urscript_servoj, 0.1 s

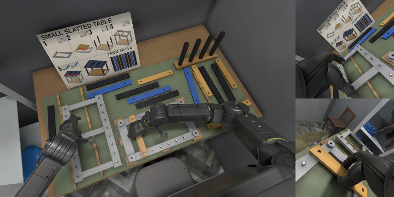R joints 40 20 -73 103 57 -60 -20, 359 82 48, 0 1 -100, -2 100 1, 25, tips 13 20 104, 19 57 105, 6 57 105, -8 36 47, -19 35 42. L joints 20 76 -36 130 41 -63 55, 439 297 160, 0 0 -100, -100 0 0, 81, tips 13 11 103, 20 -89 104, 6 -89 105, -8 -34 55, -18 -33 50. Torso joints 819. Base. Camera 211 103 847, 35 -15 -92, -35 -94 2
servoj([0.7048, 0.3566, -1.2820, 1.8029, 0.9871, -1.0464, -0.3564]) # right
rq_move(177) # right
set_thumb([0.013, 0.020, 0.104]) # right
set_index([0.019, 0.057, 0.105]) # right
set_middle([0.006, 0.057, 0.105]) # right
set_ring([-0.008, 0.036, 0.047]) # right
set_little([-0.019, 0.035, 0.042]) # right
servoj([0.3520, 1.3260, -0.6277, 2.2710, 0.7088, -1.1077, 0.9620]) # left
rq_move(0) # left
set_thumb([0.013, 0.011, 0.103]) # left
set_index([0.020, -0.089, 0.104]) # left
set_middle([0.006, -0.089, 0.105]) # left
set_ring([-0.008, -0.034, 0.055]) # left
set_little([-0.018, -0.033, 0.050]) # left
set_torso([0.819])
set_base([0.000, 0.000, 0.0000])

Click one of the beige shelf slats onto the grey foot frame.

servoj([0.7039, 0.3568, -1.2823, 1.8016, 0.9870, -1.0449, -0.3577]) # right
rq_move(223) # right
set_thumb([0.013, 0.031, 0.102]) # right
set_index([0.019, 0.052, 0.104]) # right
set_middle([0.005, 0.051, 0.103]) # right
set_ring([-0.008, 0.035, 0.047]) # right
set_little([-0.018, 0.035, 0.042]) # right
set_thumb([0.013, 0.010, 0.103]) # left
set_ring([-0.008, -0.034, 0.056]) # left
set_little([-0.018, -0.033, 0.051]) # left
set_base([0.000, 0.000, -0.0001])
